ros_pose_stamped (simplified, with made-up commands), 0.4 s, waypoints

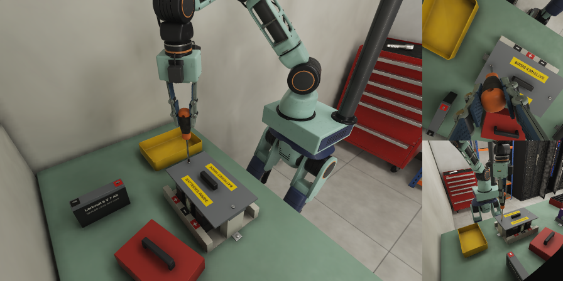R 500 -23 287, -1 0 -100, -75 66 1, 31. Base. Camera 747 485 636, -44 -66 -61, -83 55 0
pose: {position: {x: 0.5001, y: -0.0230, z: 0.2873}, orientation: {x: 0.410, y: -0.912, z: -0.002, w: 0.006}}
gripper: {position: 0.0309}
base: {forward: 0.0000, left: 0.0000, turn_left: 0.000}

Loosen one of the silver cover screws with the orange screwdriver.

pose: {position: {x: 0.4944, y: -0.0235, z: 0.2864}, orientation: {x: 0.775, y: -0.632, z: -0.004, w: 0.003}}
gripper: {position: 0.0003}
base: {forward: -0.0001, left: 0.0001, turn_left: 0.000}
